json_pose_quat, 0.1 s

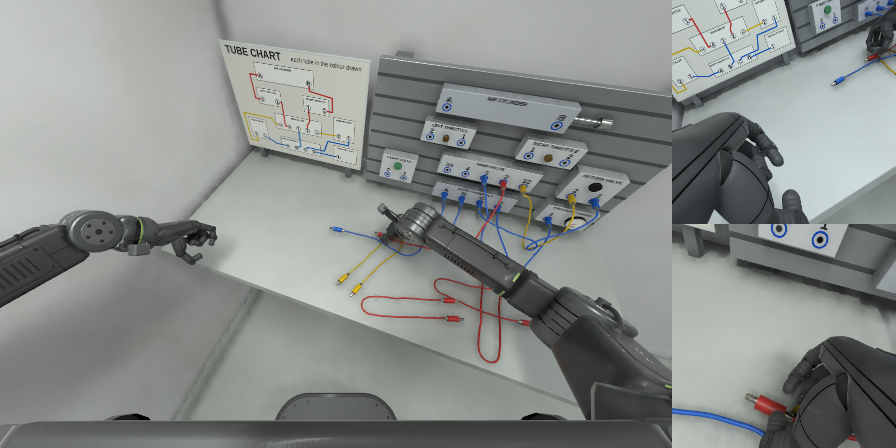R 563 -142 14, 6 45 -89, 82 -53 -22, 10, tips 14 23 90, 15 55 91, 5 37 61, -8 34 55, -18 33 50. L 436 291 121, -15 -34 -93, -92 40 0, 14, tips 14 -21 90, 14 -59 91, 5 -37 62, -8 -34 56, -18 -33 51. Base. Head 0 52. Camera 129 1 612, 62 0 -78, 0 -100 0
{"right": {"position": [0.563, -0.142, 0.014], "rotation": [0.191, -0.866, -0.444, -0.130], "gripper": 0.010, "thumb": [0.014, 0.023, 0.090], "index": [0.015, 0.055, 0.091], "middle": [0.005, 0.037, 0.061], "ring": [-0.008, 0.034, 0.055], "little": [-0.018, 0.033, 0.050]}, "left": {"position": [0.436, 0.291, 0.121], "rotation": [0.160, 0.537, -0.822, 0.104], "gripper": 0.014, "thumb": [0.014, -0.021, 0.090], "index": [0.014, -0.059, 0.091], "middle": [0.005, -0.037, 0.062], "ring": [-0.008, -0.034, 0.056], "little": [-0.018, -0.033, 0.051]}, "base": [0.000, 0.000, 0.000], "head": [-0.001, 0.900]}

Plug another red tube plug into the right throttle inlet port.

{"right": {"position": [0.563, -0.139, 0.001], "rotation": [0.191, -0.866, -0.444, -0.131], "gripper": 0.009, "thumb": [0.014, 0.024, 0.091], "index": [0.015, 0.055, 0.092], "middle": [0.005, 0.037, 0.063], "ring": [-0.008, 0.034, 0.056]}, "head": [-0.002, 0.897]}
